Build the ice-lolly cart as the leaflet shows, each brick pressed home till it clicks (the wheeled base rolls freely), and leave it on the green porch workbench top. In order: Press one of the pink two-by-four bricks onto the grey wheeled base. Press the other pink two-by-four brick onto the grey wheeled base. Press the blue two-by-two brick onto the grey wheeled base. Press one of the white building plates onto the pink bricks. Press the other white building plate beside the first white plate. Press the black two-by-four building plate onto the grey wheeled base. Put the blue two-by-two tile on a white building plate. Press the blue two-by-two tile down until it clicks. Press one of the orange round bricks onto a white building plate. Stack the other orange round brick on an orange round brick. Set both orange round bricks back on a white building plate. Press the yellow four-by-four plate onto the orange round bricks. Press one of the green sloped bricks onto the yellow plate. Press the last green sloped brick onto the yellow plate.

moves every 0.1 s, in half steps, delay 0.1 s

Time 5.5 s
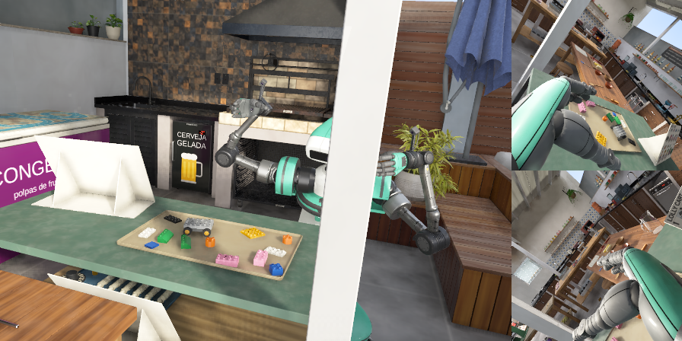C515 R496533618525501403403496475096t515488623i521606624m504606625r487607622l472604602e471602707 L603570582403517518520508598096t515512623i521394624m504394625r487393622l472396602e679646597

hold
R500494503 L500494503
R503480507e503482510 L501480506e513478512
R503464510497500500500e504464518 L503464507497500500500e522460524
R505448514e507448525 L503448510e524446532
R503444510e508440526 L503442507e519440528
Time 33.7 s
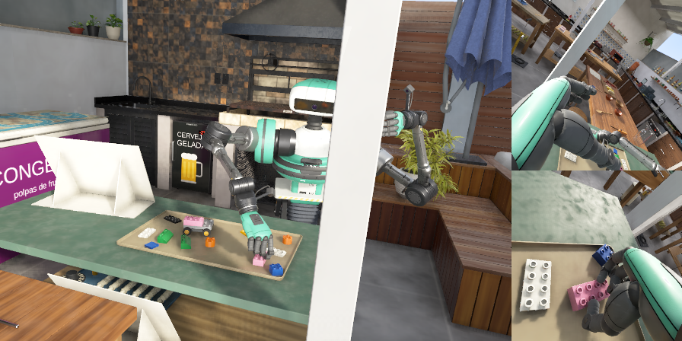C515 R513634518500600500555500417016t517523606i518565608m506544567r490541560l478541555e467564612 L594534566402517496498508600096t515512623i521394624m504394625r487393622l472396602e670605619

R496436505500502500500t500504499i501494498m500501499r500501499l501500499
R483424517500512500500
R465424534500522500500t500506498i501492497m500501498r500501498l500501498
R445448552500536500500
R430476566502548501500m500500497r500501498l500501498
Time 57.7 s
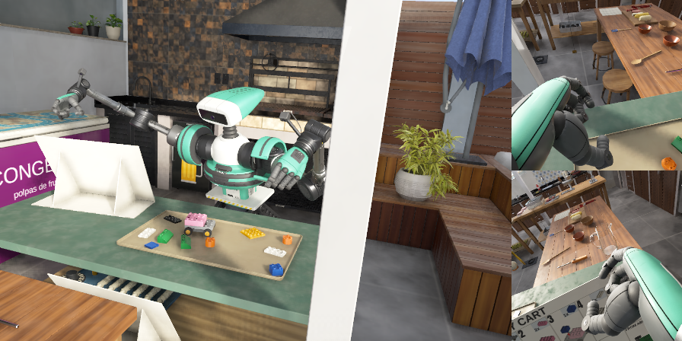C515 R322556632557557441428500430022t516521606i517573607m506544574r490540566l478539559e362570732 L516584510452587512524500597027t517484607i516426608m506457574r490460566l479461560e559597591

L531580471489526470500t500497499i500501500m500499500r500500499l500499500e497504498
L529574474490524473500t500495498i501505498e496506499
L526566477490522476500t501486495i502512496m500500497r500500498l500499498
L521558481490518480500t500499499i499498501m500500501r500500501l500501500
L516550484490516483500i499495502
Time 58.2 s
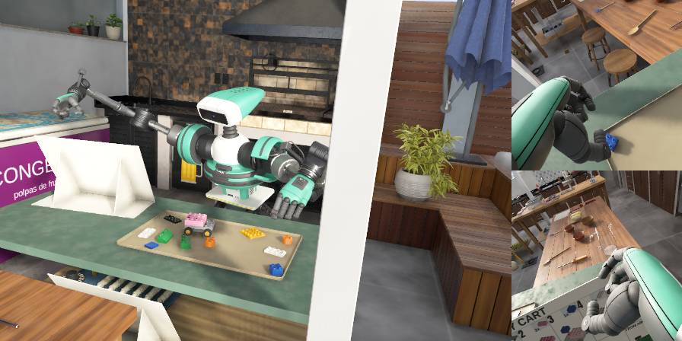C515 R322556632557557441428500430022t516521606i517573607m506544574r490540566l478539559e362569732 L524603504475596513544500590011t516472605i518436605m506456572r490460564l479460558e558598590

L514540488492512487500m500500502l500500501
L509524491496508492500l500500501
hold
hold
hold
hold
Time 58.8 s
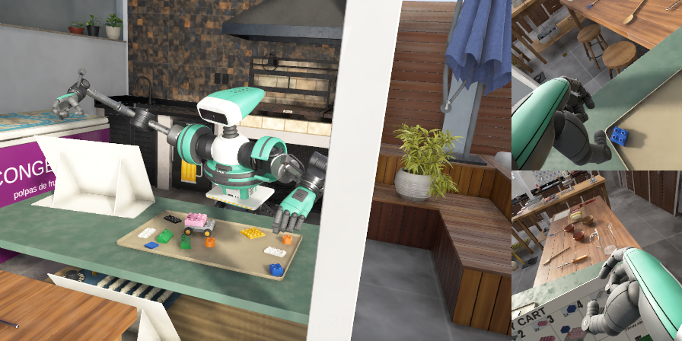C515 R322556632557557441428500430022t516521606i517573607m506544574r490540566l478539559e362570732 L526608502482598511550500587021t516479606i517428607m506456574r490460566l479461560e558599590

hold
L500520503
L499542504
L499558504500498500500
L500560503
L499558504
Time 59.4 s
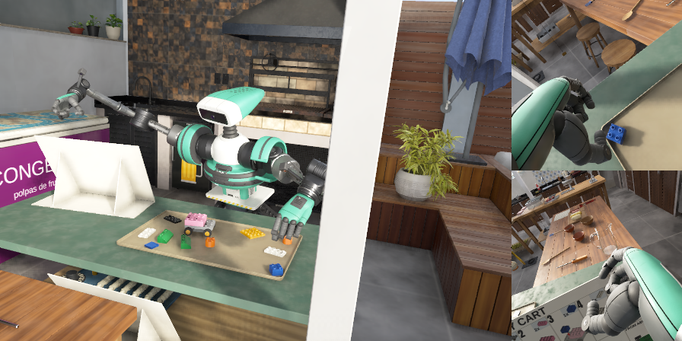C515 R322556632557557441428500430022t516521606i517573607m506544574r490540566l478539559e362570732 L526617503482598510549500587021t516479606i517428607m506456574r490460566l479461560e562604593

L499548504
L499528502
hold
hold
hold
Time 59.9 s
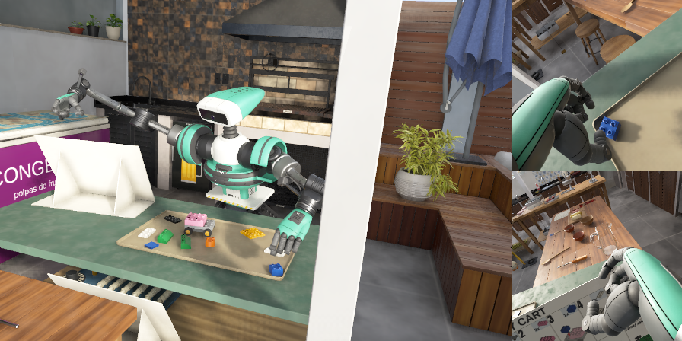C515 R322556632557557441428500430022t516521606i517573607m506544574r490540566l478539559e362569732 L526625503482598510549500587021t516479606i517428607m506456574r490460566l479461560e564607595

L499520502
L499538502
L499548502
L500544500
L500538500
L500528500
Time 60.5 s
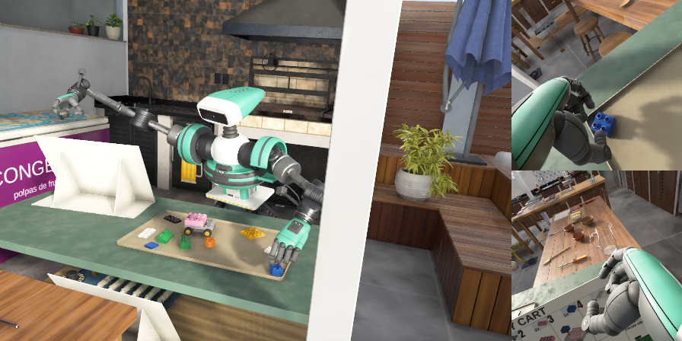C515 R322556632557557441428500430022t516521606i517573607m506544574r490540566l478539559e362570732 L526635503482598510549500587021t516479606i517428607m506456574r490460566l479461560e566610597

L500514500
hold
hold
Lt500498500i500503500
Lt501495500i501505500
hold
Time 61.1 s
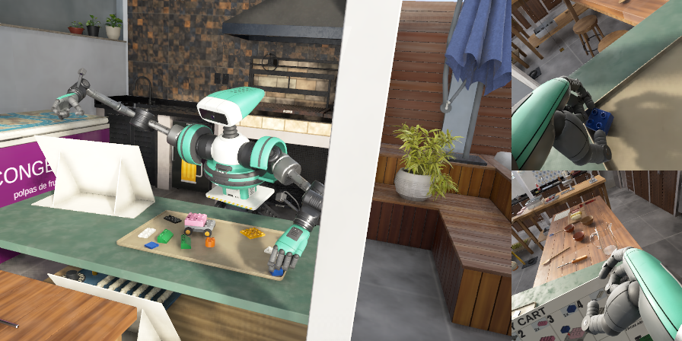C515 R322556632557557441428500430022t516521606i517573607m506544574r490540566l478539559e362570732 L525637503482598510549500587020t516478606i517429607m506456574r490460566l479461560e566610597

Li501505500
Lt500500501i499499500
Lt500501499i500502499r500500499l500500499
Lt500499499i500503499m500500497r500500497l500499498
Lt500498499i501505499l501500497
Lm500500497r500500497l501500497
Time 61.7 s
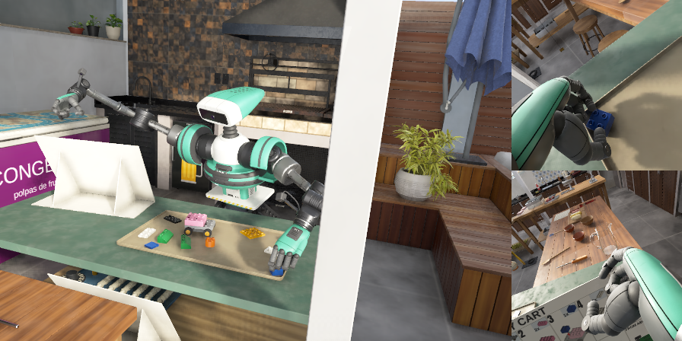C515 R322556632557557441428500430022t516521606i517573607m506544574r490540566l478539559e362570732 L526637503482598510549500587016t517475606i517433607m506456573r490460565l478461558e566610597

Lt500497499m500500497r500500497l501500498
R500500500 L500502500m500500497l500499498
Lt500496499i500505499m500500497r500499498
Lm500500497r500499498l500499498
Lt500495498i501506498m500500497r500499498l500499498
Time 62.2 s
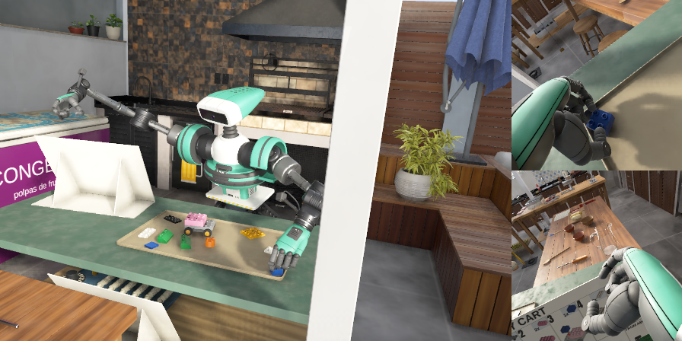C515 R322556632557557441428500430022t516521606i517573607m506544574r490540566l478539559e362570732 L526637503482598510549500587015t517475607i517433608m506456568r490459561l479460555e566610597

L500496500m500500497r499500497
L499484502t500494498i501507498r499499497l500499498
L489470512500502500500m500499498l500499498e509486501
L476462530500506500500
L459466550500508500500i501507497m500499498r500499498l500500499
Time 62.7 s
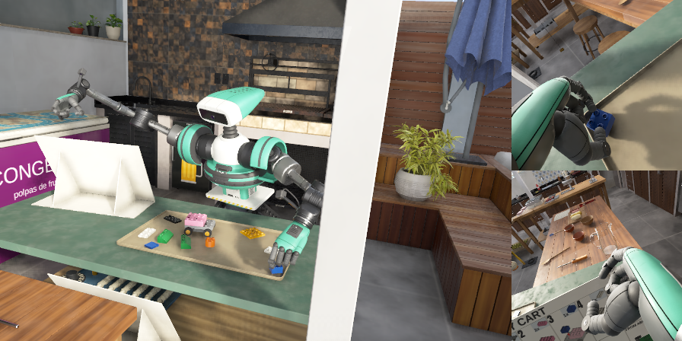C515 R322556631557557441428500430022t516521606i517573607m506544574r490540566l478539559e362570732 L524633505482598510550500587015t517475607i517433608m506456564r490458557l478458552e568608598

L444474568500510500500
L428482583500512500500
L418486596500514500500
L414488603502516501500
L411486606502516501500
